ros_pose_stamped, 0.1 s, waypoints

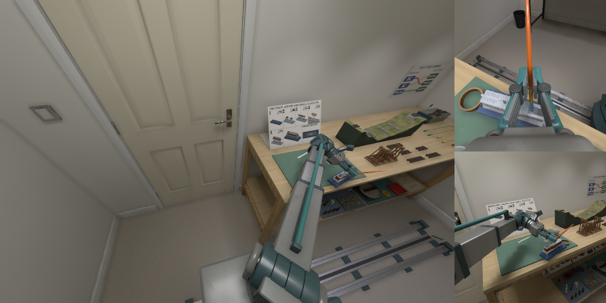R 349 -615 121, -81 -47 -37, -50 87 0, 6. Base. Camera 34 150 756, 69 -18 -70, -25 -97 0
pose: {position: {x: 0.3493, y: -0.6153, z: 0.1208}, orientation: {x: 0.214, y: -0.798, z: 0.146, w: 0.544}}
gripper: {position: 0.0062}
base: {forward: 0.0000, left: 0.0000, turn_left: 0.000}

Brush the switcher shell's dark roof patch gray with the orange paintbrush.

pose: {position: {x: 0.3455, y: -0.5978, z: 0.1208}, orientation: {x: 0.215, y: -0.798, z: 0.147, w: 0.544}}
gripper: {position: 0.0000}
base: {forward: 0.0000, left: -0.0003, turn_left: 0.000}
